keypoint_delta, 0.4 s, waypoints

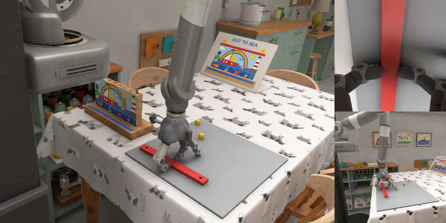R 62 596 851, 2 100 2, 66 -2 75, 24, tips 0 -25 157, 30 111 167, 0 22 159, -30 112 167. Base. Camera 612, 3 43 90, 100 -8 0

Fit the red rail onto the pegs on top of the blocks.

R498428504507499507488501485t500510496i500486508m500485493r500488507 B500500500
